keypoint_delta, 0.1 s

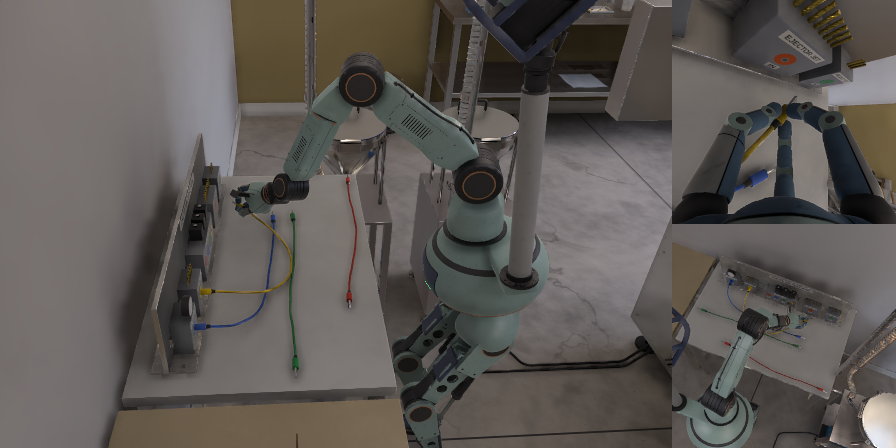R -257 943 1468, -62 57 54, 34 -43 84, 12, tips 0 -12 150, 10 6 147, -15 10 149. Base. Camera 1856, 1 57 82, 100 -2 0

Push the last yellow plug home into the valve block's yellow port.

R514496488490497483476507465t500504498i500500500m503495499 B500500500
